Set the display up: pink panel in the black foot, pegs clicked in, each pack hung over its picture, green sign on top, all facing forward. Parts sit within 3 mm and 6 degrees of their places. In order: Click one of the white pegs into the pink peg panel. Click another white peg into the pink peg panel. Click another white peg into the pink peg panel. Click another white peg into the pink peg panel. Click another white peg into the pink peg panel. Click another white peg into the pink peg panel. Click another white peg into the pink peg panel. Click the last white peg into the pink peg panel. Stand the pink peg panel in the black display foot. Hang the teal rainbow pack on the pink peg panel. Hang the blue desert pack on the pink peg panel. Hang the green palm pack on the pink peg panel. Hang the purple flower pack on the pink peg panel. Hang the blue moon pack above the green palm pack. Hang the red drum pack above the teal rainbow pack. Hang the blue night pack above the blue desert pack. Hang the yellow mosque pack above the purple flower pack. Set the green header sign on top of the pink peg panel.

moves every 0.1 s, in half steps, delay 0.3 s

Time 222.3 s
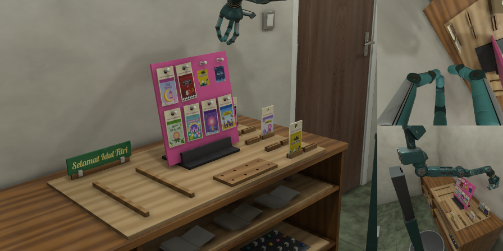C518 R534568757473594519465509407013t500491653i524514652m492504653e574515671

R498536500e500530500
R500546500e502550498
R500554498e502556500
R500544502e500546500
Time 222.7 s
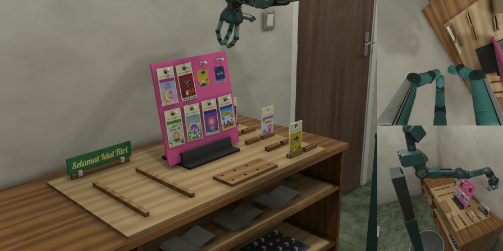C518 R534573757473594519465509407013t500491653i524514652m492504653e573519671

R500544500e500546500
R500546500e500546500
R500546500e500546500
R500544500e500548500
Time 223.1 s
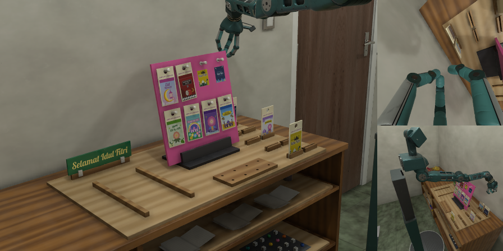C518 R534581757473594519465509407013t500491653i524514652m492504653e574529670

R500548500e500548500
R500550500e500546500
R500546500e500546500
R500542502e500546500
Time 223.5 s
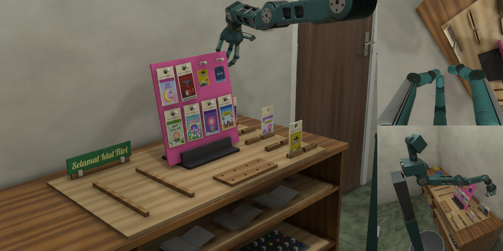C518 R534591757473594519465509407013t500491653i524514652m492504653e574539670

R500544500e500548500
R500548500e500548500
R498546500e500548500
R498546500e500546500
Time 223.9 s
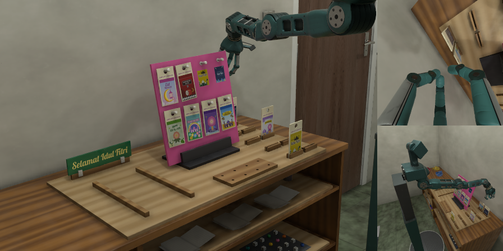C518 R534603757473594519465509407013t500491653i524514652m492504653e574549670

R500544500e500546500
R500546500e502548500
R500546500e502548500
R500548500e500548500
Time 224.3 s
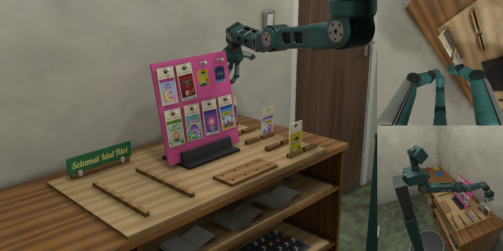C518 R534613757473594519465509407013t500491653i524514652m492504653e574559670

R500542500e500548500
R500534500e500546500
R500524500e500534500
R500512500
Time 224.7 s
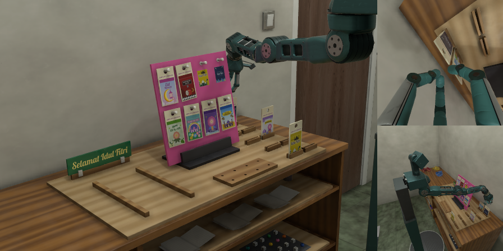C518 R534621756473594519465509407013t500491653i524514652m492504653e574569670

hold
R500502500
hold
hold
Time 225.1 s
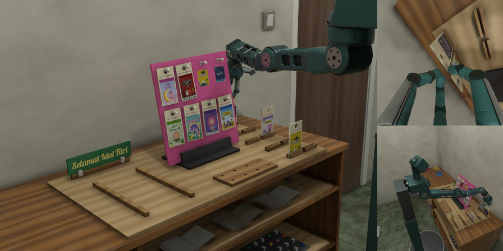C518 R534628757473594519465509407013t500491653i524514652m492504653e574576670

hold
R502518498502498502500
R504534496
R506540496
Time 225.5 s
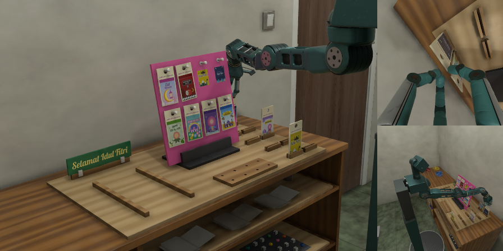C518 R534628757473594519465509407013t500491653i524514652m492504653e573575671

R504530496
R502518496
hold
R500498500
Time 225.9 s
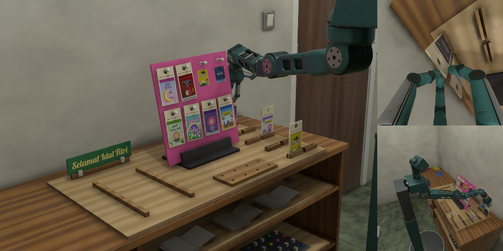C518 R534633756472594520465509407013t500491653i524514652m492504653e574582670

hold
hold
hold
hold
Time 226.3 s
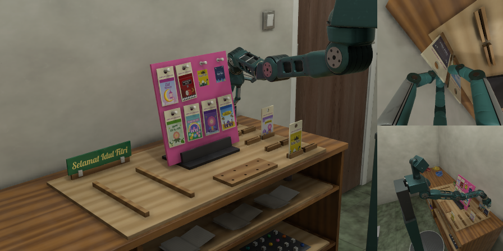C518 R535636756472594520465509407013t500491653i524514652m492504653e575585669

Ri491495501
Ri485491495
Ri484491493
Ri483490491
Ri485491491
Ri484491489
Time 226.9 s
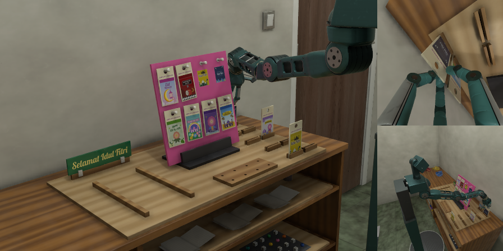C518 R535636756472594520465509407010t500491653i520512653m492504653e575585669

Rt500502499i484491488m502499499
Rt500503499m503498499
Rt500505498
Rt500506498m505497498
Rt500506497m505497497
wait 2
R500494500e498492502
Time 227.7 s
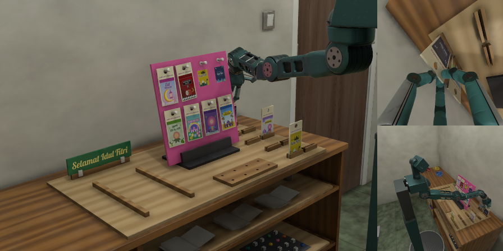C518 R535636756472594519465509407003t500491653i510506648m492504653e575584669

R500486500e500482500
R500476502e500474500
R500468500e500468500
R500458500e500460500
R500448500e500454500
R500444498e500454500
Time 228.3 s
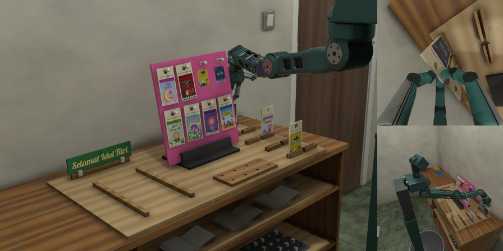C518 R535634756472594519465509407003t500491653i510506648m492504653e575581669

R500444500e498452500
R500448500e498452500
R500454500e500454500
R500456500e500456500
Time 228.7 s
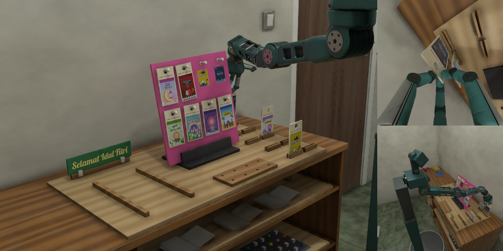C518 R535622756472594520465509407002t500492653i509505648m492505653e575572669

R500460498e500458500
R500458498e500456500
R500456500e500454500
R500454500e500454500
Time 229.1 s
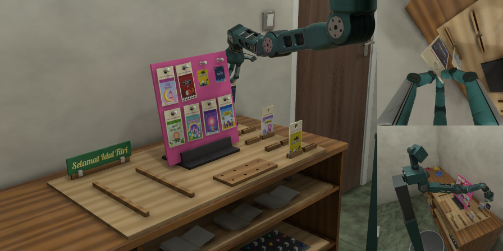C518 R535612756472594520465509407002t500492653i509505648m492505653e575562669

R500454500e500456500
R500456500e500456500
R500458500e500456500
R500458500e500456500
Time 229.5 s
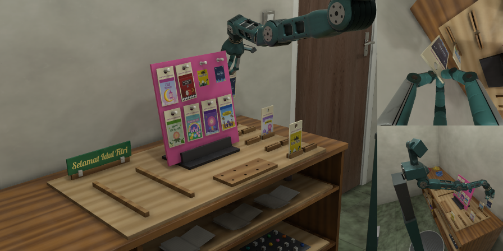C518 R535602756472594520465509407002t500492653i509505648m492505653e575552669

R500456500e500456500
R500458500e500458500
R500458498e500460500
R500458498e500458500
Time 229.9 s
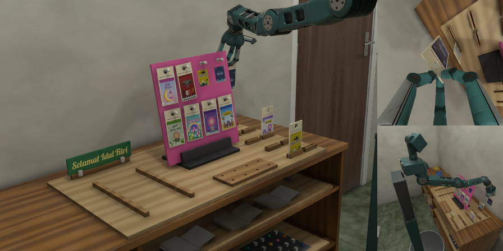C518 R535593756472594520465509407002t500492653i509505648m492505653e575543669

R500456500e500454500
R500458500e500454500
R500464500e500456500
R500474500e500466500
